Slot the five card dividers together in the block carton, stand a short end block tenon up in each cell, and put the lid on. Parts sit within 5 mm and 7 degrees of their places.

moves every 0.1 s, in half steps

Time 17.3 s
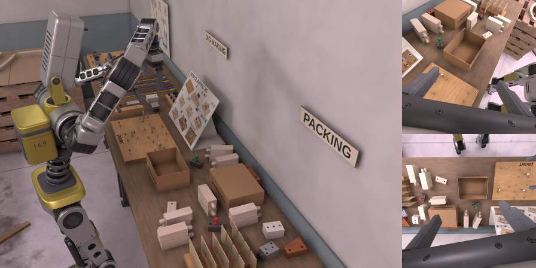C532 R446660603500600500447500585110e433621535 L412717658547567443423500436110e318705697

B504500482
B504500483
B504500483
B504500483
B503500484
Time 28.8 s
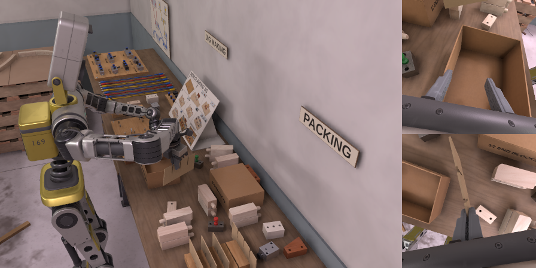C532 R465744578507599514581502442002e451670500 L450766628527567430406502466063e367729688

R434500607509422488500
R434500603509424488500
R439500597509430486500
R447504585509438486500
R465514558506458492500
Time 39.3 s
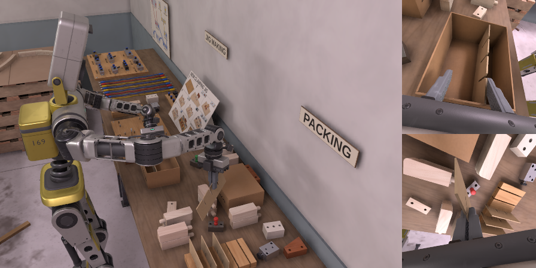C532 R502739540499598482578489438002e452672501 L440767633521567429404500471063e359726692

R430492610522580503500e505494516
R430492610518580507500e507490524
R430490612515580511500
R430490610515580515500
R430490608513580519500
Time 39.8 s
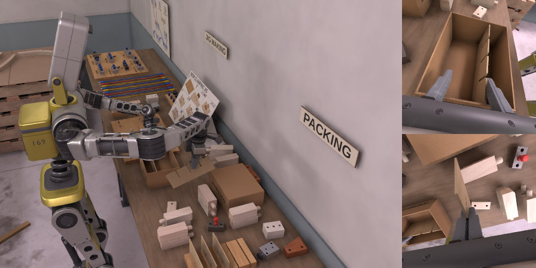C532 R483737570486599504515506401002e454671507 L440767633521567429404500471063e359726692

R432490609511578521500
R432488611509578524500
R432488611508578528500e508496542
R430490608506576530500
R432496605502572532500
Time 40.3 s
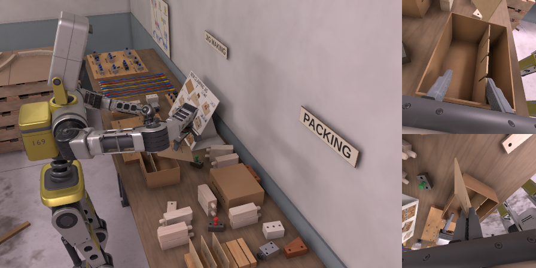C532 R464734600474593526445508417002e456670518 L440767633522567429404500471063e359726692

R437508599502568534500
R454534576503552528500
R469556548501534518500
R485558525499516510500
R496546508500506504500
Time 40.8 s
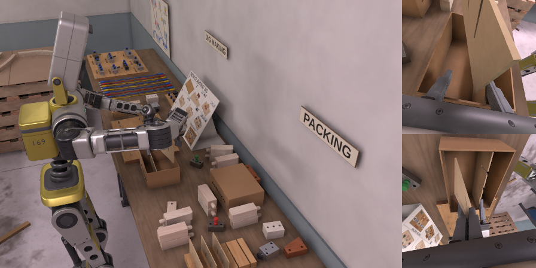C532 R453743617467586538416493446002e457676528 L440767633522567429404500471063e359726692

R502526500
hold
hold
R500500500
R500502500
R500514502
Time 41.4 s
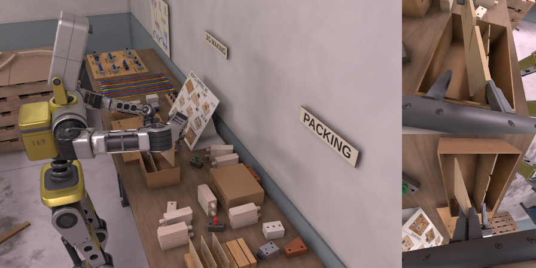C532 R453747618468586539416492447002e457678529 L440767633522567429404500471063e359726692

R500528502498504502500
R498540500498518502500
R496546496500532500500
R496552496502534498500
R496556496500530500500
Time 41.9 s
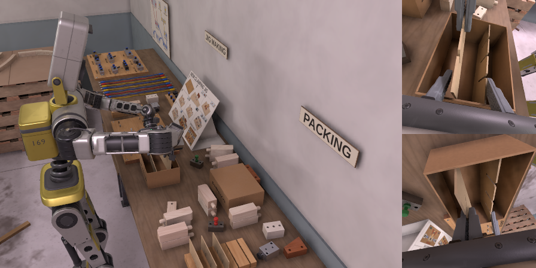C532 R453759617476586545406492466002e457681528 L440767633522567429404500471063e359726692

R496558498500518500500
R500552500
R500538500500500500500
R500524500
R500512500
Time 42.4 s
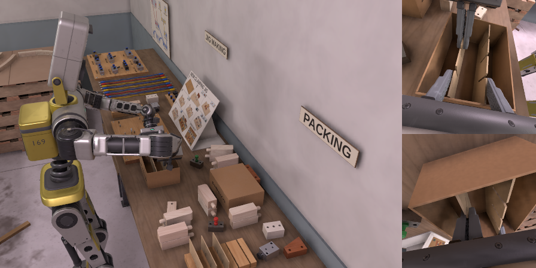C532 R452770617478586546405492471003e457686530 L440767633522567429404500471063e359726692

R502504500500500500522
hold
R500500500
hold
R500496500
R502478500
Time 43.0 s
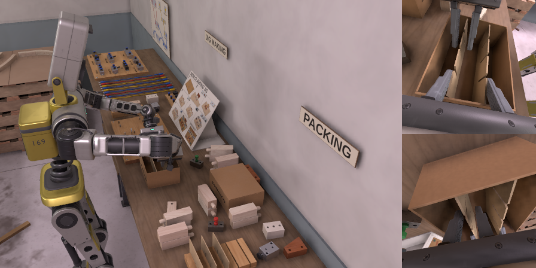C532 R452770617478586546405492471024e457686530 L440767633522567429404500471063e359726692

R504456500
R509438488498500498500
R516434469494498498500
R528456431488498495500
R538484396484498493500
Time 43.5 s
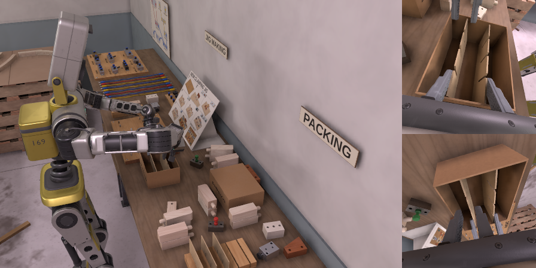C532 R456756610480589542405492470024e457676522 L440767634522567429404500471063e359726692

R543498376480498491500
R543500370478498491500
R543500370478498491500e478472429
R543502370478498491500e474478428
R543500370478498491500e472502426
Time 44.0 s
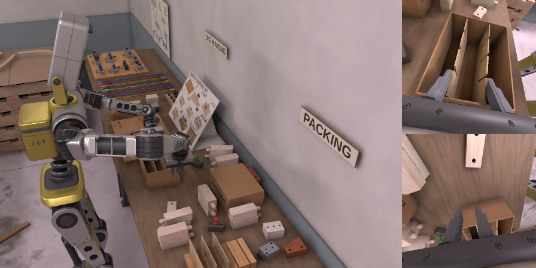C532 R468755575488596525405495470024e452670502 L440767633522567429404500471063e359726692

R543500370478496491500e468514424
R545500370478496491500e466514430
R545498370478498491500e462518432
R545498370479498489500e461522438
R545500368478498491500e465514450
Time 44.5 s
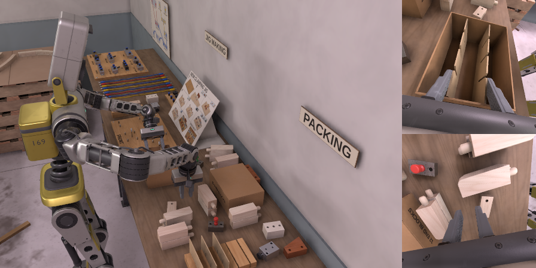C532 R479755540496600506405498468024e442674483 L440767634522567429404500471063e359726692

R545500370478498491500e466508458
R545498372478498491500e468514462
R543496370478498491500e468510466
R543496372478498491500
R542496380480498491500
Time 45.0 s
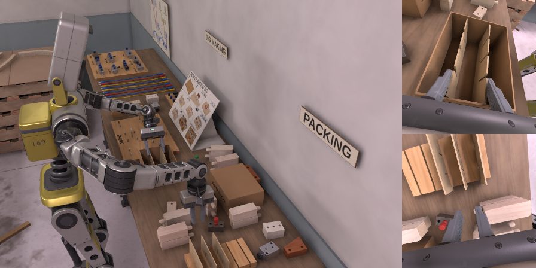C532 R491754505504599487406499467024e433677473 L440767633521567429404500471063e359726693

R538496392482498491500
R529498415486498493500
R519498445490500495500
R509498472494500498500
hold
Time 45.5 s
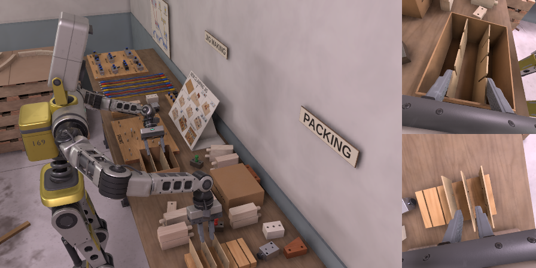C532 R498754485509597476406500466024e430678470 L440767633522567429404500471063e359726693

hold
hold
R502522498
R504544494
R505558488500500502500
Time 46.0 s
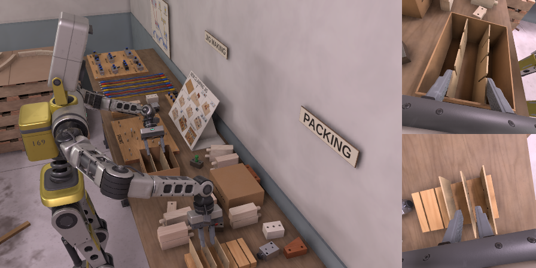C532 R498760484509597476406500466024e431679471 L440767633522567429404500471063e359726693

R507560486
R505550488
R502532492500500500494
R500514496
hold
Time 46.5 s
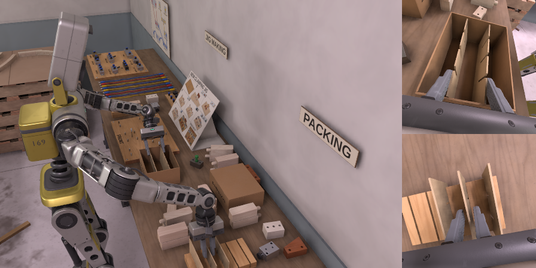C532 R499769482508597476406499466018e435683474 L440767633522567429404500471063e359726693

R500500500500500500494
hold
R500500500500500500496
hold
R500500500500502500497
